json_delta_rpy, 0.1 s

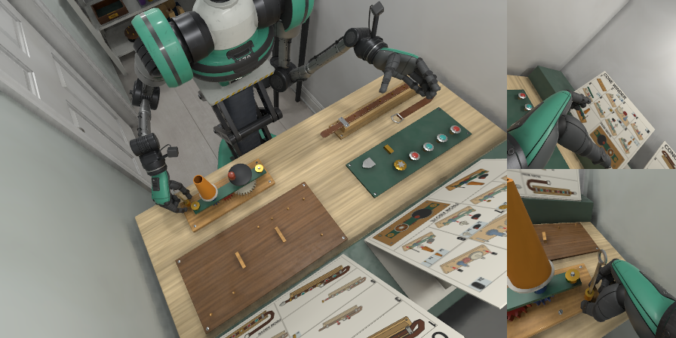R 339 -378 28, 30 32 -90, 73 -68 0, 15, tips 15 26 125, 15 68 125, 7 44 74, -10 40 66, -22 39 59. L 487 261 271, 80 -60 -5, -60 -80 -2, 96, tips 15 12 123, 21 -106 124, 4 -106 125, -13 -107 122, -28 -104 102. Base. Camera 684 -247 770, -40 14 -91, 51 86 -9

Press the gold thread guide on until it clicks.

{"right": {"grip": 0.15}}
